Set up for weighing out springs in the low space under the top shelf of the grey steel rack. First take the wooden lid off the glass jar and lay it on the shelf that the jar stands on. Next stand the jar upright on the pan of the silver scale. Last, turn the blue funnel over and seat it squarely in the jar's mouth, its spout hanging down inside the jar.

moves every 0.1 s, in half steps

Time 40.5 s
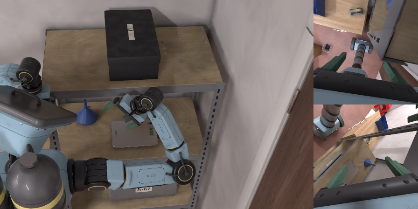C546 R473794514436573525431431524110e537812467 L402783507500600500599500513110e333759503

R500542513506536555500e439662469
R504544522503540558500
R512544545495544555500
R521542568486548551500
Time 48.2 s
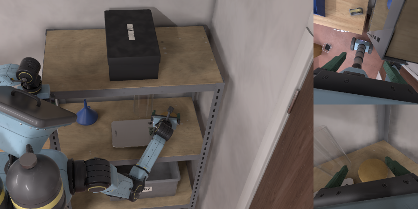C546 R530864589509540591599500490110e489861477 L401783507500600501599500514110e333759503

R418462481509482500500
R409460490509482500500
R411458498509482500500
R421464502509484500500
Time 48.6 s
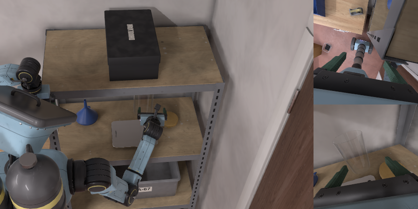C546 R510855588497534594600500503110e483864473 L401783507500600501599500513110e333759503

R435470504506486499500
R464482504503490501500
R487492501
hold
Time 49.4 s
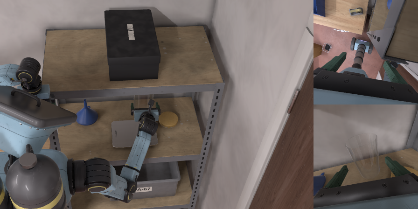C546 R503854593492532594600500509110e482863476 L401783506500600501599500514110e333759503

R492518563
R492510559
R494502549
R495500542
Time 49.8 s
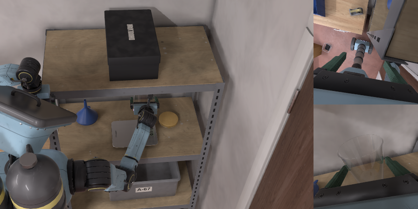C546 R502856607492532594600500508110e481859486 L402783506500600501599500513110e333759503

R497500535
R499500521
hold
hold
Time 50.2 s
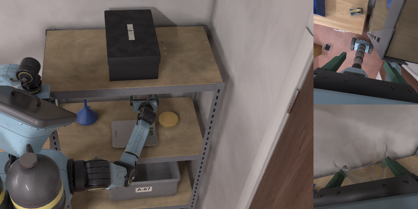C546 R502856611492532594600500508110e481856490 L401783507500600501599500513110e333759503

R499500498502500499460
R500500500502500499460
R500500500500500500460
R500500500500500500490
R500498500500500500490
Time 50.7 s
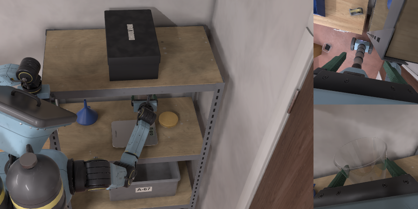C546 R502856610492531595600500508099e481856490 L401783507500600501599500514110e333759503

R500488500500500500490
R500476500
R500458500
R500452500
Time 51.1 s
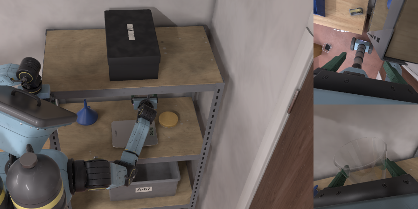C546 R501851610492532595600500508099e481855491 L402783507500600501599500514110e333759503

R500456500
R500466500
R500480500
hold
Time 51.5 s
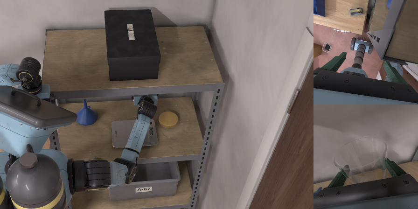C546 R502845611492532595600500508099e482854493 L402783507500600501599500514110e333759503

hold
R495496480e489510490
R490496460
R480496434
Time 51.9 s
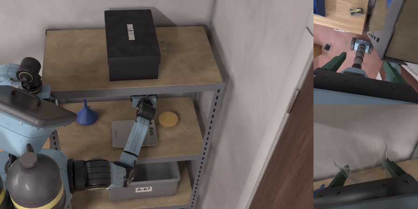C546 R500845605492532595600500508099e480856490 L402783507500600500599500513110e333759503

R474494413
R468496400500498500500
R467500398e479542422
R464504400e472538418
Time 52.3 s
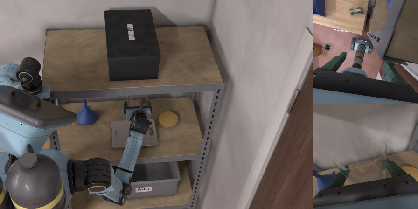C546 R493844583492532594600500509099e476866474 L402783507500600500599500514110e333759503

R463508407e472530418
R470512423501498502500e477522427
R478518444
R488522470
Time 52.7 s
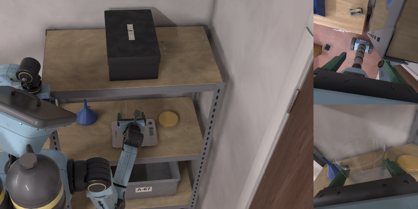C546 R486848569491532594600500510099e470871459 L402783506500600501599500513110e333759503

R496524491
R500518500
R498512501500500500514
R499506498
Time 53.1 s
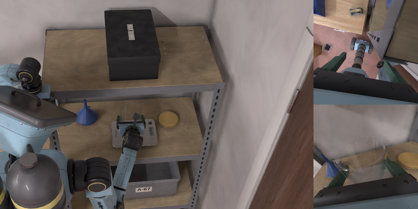C546 R486851569491531594600500510108e469871456 L402783507500600501599500513110e333759503

R499504498
hold
hold
hold
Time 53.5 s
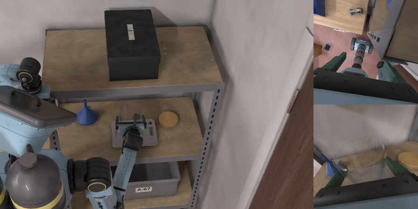C546 R486851568491532594600500510110e469871455 L402783507500600501599500513110e333759503

hold
R502500486
R503500470
R506500446
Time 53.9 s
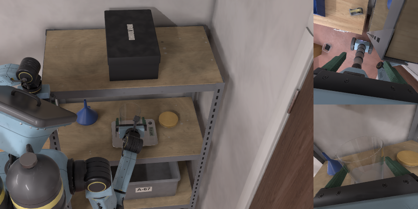C546 R487852564490532594600500510110e469872453 L402783507500600501599500514110e333759503

R508500428499498498493
R500502420500492496500
R485504425498482492475
R456510435496464482500
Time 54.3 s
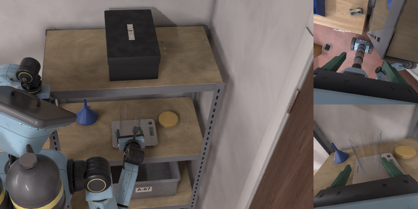C546 R485852549485533593599497516089e473871436 L401783506500600501599500514110e333759503

R431514448493448472483e567480455
R419516474487444464500
R415516503484446457497
R415514531481450449500
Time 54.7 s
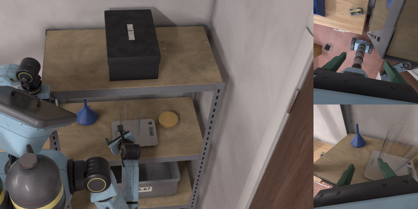C546 R466856544461551576577473558069e488867436 L402783506500600501599500514110e333759503

R417512550478454444500
R421510557480456443500
R425508557480456443495e509454668
R427506556479456441500
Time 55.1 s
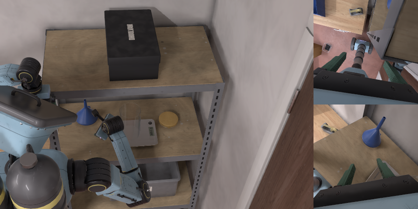C546 R449858556467578553538460583064e497860469 L402783506500600501599500513110e333759503

R427504556479456441497e476426660
R427504556480456443500e471408649
R430504557480456443500e459392639
R430502557481456445500e440382626
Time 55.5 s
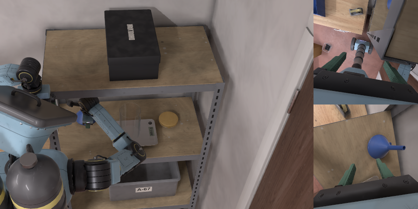C546 R434860569492595531492468594061e490841503 L402783507500600501599500514110e333759503

R430500557481456445495e414378609
R433500556482458447500e392386584
R437498554481462451500e369408555
R448496544487470462500
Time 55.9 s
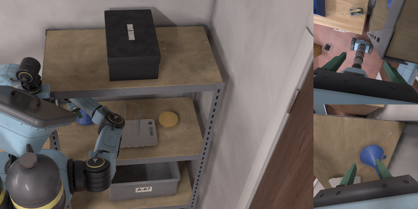C546 R421860582522596518457493590056e468817522 L401783507500600501599500513110e333759503

R461498530492476473500
R478500515496486486500
R488502503
R496502500
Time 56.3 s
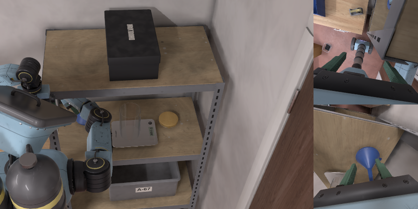C546 R418860585530594517449500586056e455811523 L401783507500600501599500514110e333759503

hold
hold
hold
R513502509500500500493
R530504521500500500486
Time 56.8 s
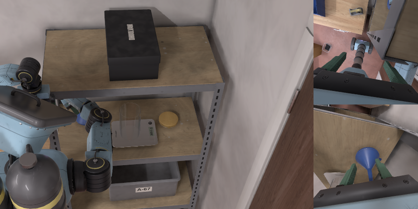C546 R418860585529594518449500586055e455811523 L401783506500600501599500514110e333759503

R540506530
R543508531500500500494
R540506530
R533504524
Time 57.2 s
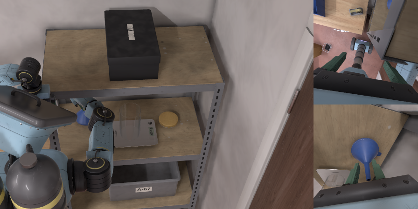C546 R427861592529594517449500586036e458810524 L402783507500600501599500514110e333759503

R519502513
hold
R501500502
R500500500500500500464
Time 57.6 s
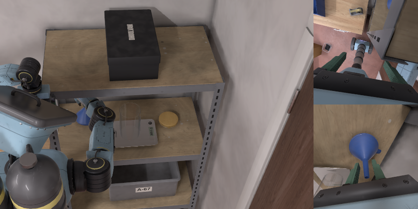C546 R430862593529594518449500586036e458810524 L401783507500600501599500513110e333759503

hold
hold
hold
R500498500
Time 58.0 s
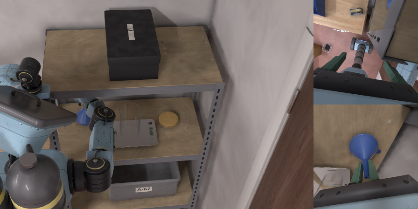C546 R430862593529594518449500586017e458810524 L402783507500600501599500513110e333759503

R500484500
R501470502
R500464500
R499466498
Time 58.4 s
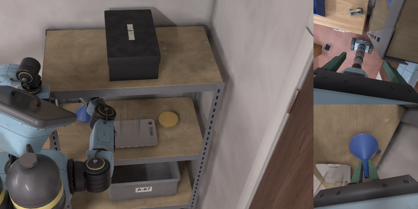C546 R430855593529594518449500586017e459807524 L402783507500600501599500513110e333759503

R498478501
hold
hold
R500500500
R501500497
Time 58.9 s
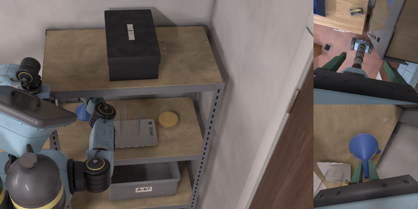C546 R430854593529594518449500586017e459806525 L401783507500600501599500514110e333759503

R505498491500510500500
R511498481500524500500
R518498467500540500500
R523498456500552500500e522504501
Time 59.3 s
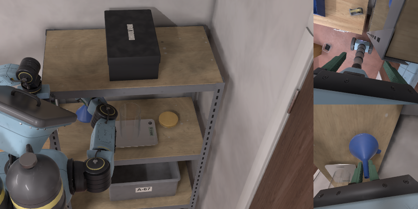C546 R432853589532594512465500594017e461807525 L401783507500600501599500514110e333759503

R528496451500560500500e530488503
R527496450500562500500e533480504
R526496448500562500500e537480503
R524496449500562500500e538476502
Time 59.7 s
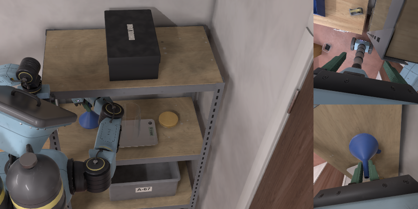C546 R437853580534594499504499600017e469804525 L401783507500600501599500513110e333759503

R524496449498562501500e540472501
R524496449498562501500e545474497
R519500442500564500500e550472494
R513504434501564502500e556474491
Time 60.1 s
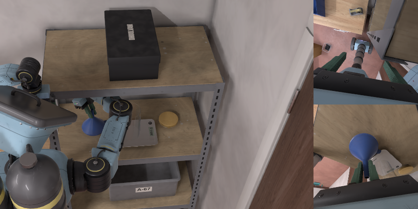C546 R442852566529594482554499584017e479798524 L402783507500600501599500514110e333759503

R511506424501562502500e562474486
R506508420500562500500e562470482
R505512418498564501500e561482480
R504512419498564501500
